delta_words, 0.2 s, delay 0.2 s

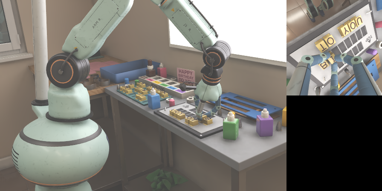R 178 431 1034, -15 93 34, 54 -21 82, 17, tips 0 -21 146, 8 4 142, -17 10 146. Base. Camera 471, -3 31 95, 100 9 0

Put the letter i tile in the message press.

R right 2 down 3 near 4 tipaway 5 tipleft 2 close 15t501508497i499500499m508489494 B500500500
